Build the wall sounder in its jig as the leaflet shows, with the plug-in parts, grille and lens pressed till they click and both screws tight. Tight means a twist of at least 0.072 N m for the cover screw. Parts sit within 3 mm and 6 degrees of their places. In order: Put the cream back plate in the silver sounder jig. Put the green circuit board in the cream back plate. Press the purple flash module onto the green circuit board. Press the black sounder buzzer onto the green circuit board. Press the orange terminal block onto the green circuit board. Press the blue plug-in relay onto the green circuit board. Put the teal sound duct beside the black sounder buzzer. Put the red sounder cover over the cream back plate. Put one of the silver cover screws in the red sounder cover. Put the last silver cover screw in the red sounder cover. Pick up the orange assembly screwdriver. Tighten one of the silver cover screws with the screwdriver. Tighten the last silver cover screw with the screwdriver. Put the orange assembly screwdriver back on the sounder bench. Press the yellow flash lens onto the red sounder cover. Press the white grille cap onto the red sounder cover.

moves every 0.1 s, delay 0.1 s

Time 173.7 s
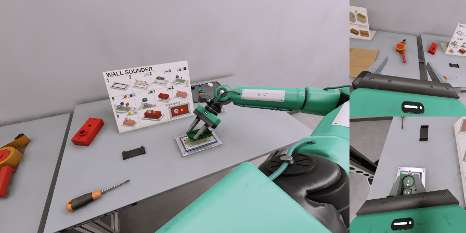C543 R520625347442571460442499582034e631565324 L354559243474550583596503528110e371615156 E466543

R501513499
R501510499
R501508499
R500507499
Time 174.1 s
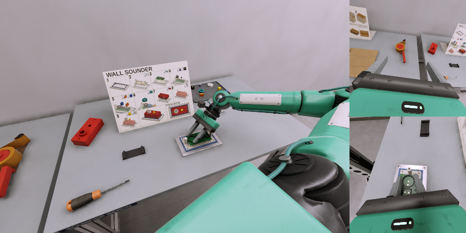C543 R520631347441571460443499582034e630567325 L354559243474550583596503528110e371615156 E466543

hold
hold
R501501499500499500513
hold
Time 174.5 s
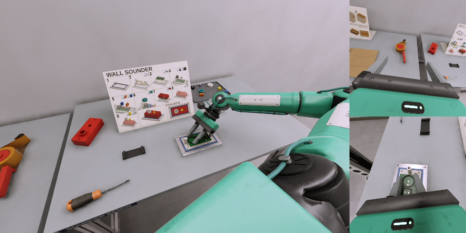C543 R519632347441571460442499582034e630568325 L354559243474550583596503528110e371615156 E466543

hold
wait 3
R500494499
R500489499
R500485500
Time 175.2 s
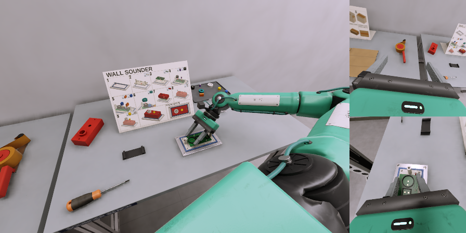C543 R520631347442570459442499581047e630568325 L354559243474550583596503528110e371615156 E466543

R501485500
R501489499
R500493499
R500496499
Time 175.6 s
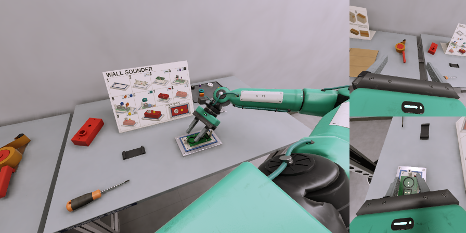C543 R520626347442571460442499581047e630566325 L354559243474550583596503528110e371615156 E466543

hold
hold
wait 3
R501500500
hold
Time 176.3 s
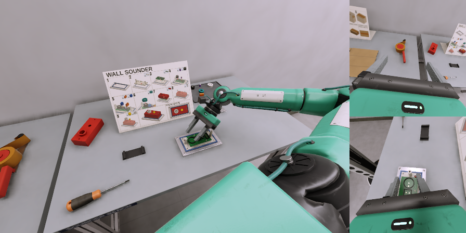C543 R520625347442571459442499581047e630566324 L354559243474550583596503528110e371615156 E466543

hold
hold
R500497499 L501498499
R500493499e500493500 L501493499e500493500
R501486499e500485500 L500486499e500487500
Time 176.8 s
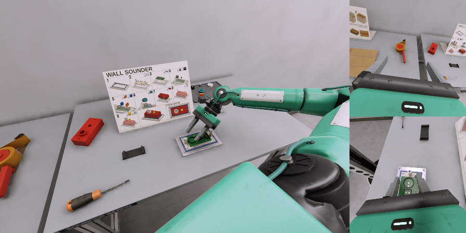C543 R520625347442570459442499581047e630566324 L354559243474550583596503528110e371615156 E466543

R501479499e500480499 L500479498e500480500
R501475499e501479499 L501475498e498475499
R501474499e501478499 L501473499e497473499
R500475499e500478500 L501476499e499476500
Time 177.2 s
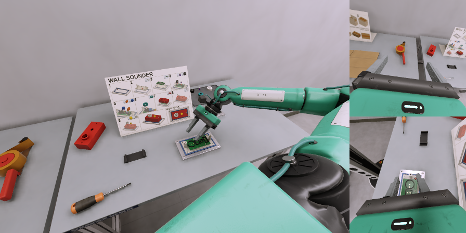C543 R520624347442571460442499581047e631566324 L354558242474550583596503528110e371615156 E466543

R500477499e500478500 L500477499e500478500
R500478499e500479500 L500478499e500478500
R500478499e500479500 L500478499e500478500
R501477499e500479500 L501478499e500478500
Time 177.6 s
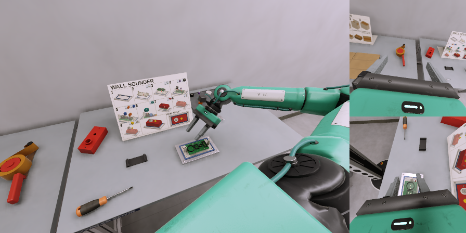C543 R520624347442571460442499581047e631566324 L353558243474550583596503528110e370615155 E466543

R501476500e500479500 L501477499e499477500
R501479499e500480500 L501479499e500479500
R500480499e500480500 L501479499e500480500
R500480499e500480500 L501479499e501480501
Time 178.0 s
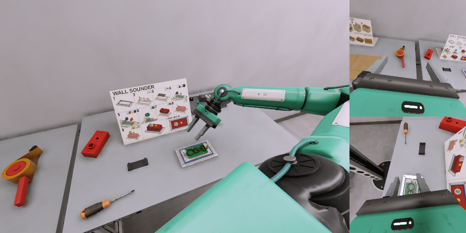C543 R520624347442571459442499581047e631566324 L354558243474550583596503528110e370614155 E466543

R500481500e499480501 L500481499e502482501
R501487499e499483501 L500486499e504487501
R500492499
hold
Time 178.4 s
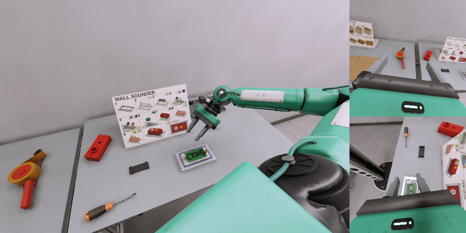C543 R520626347442571460442499581047e631566324 L353560243474550583596503528110e371616156 E466543

hold
hold
L501498498
hold
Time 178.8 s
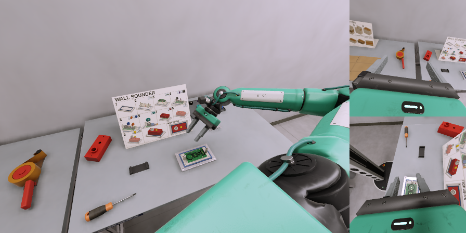C543 R520626347442571459442499581047e631566324 L354560243474550583596503528110e371615156 E466543

B499495501
B496484501
B493469502
B490457503
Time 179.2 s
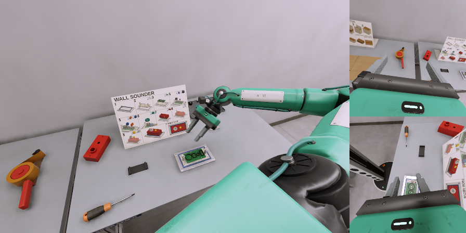C543 R520625347442571460442499581047e631566324 L354560243475550583596502528110e372615156 E466543

R507500502500501501500 B488448504
B486442504
R500499499 B486439504
B486441504
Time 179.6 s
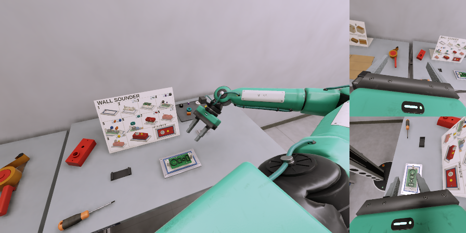C543 R520625347441570460443498582047e628565322 L354559243474550583596503528110e368615155 E466543

B487445504
B489453504
B492465503
B495477501
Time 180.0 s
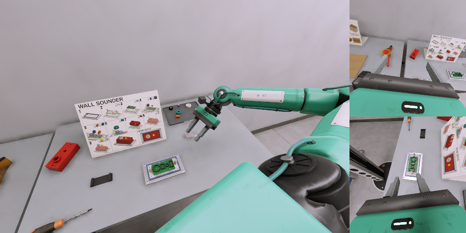C543 R519626347441570460442498582047e627565323 L353559242474550583596503528110e368615155 E466543

hold
hold
hold
hold
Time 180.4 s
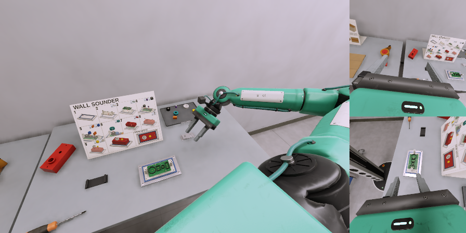C543 R519625347441570460442498582047e631566324 L353560242474550583596502528110e371615156 E466543

hold
hold
hold
hold
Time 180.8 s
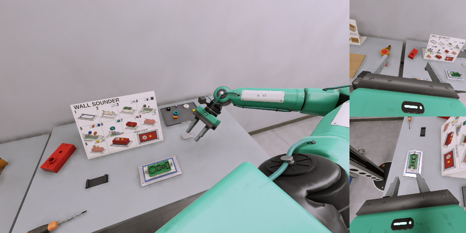C543 R520626347441570460442498582047e630565324 L354559242474550583596503528110e371615156 E466543

hold
hold
hold
E510502
E535507
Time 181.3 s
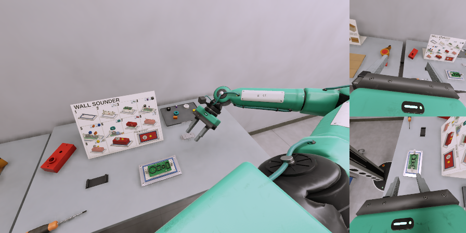C543 R520625347441570460442498582047e631565324 L354559243474550583596503528110e371615156 E466543

E567513
E594518
E603520
E591518
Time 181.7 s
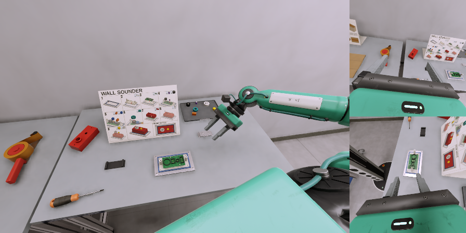C545 R546624340434570474461498592047e649564294 L361558275493550586600503507110e360614186 E479545

E561512
hold
hold
hold
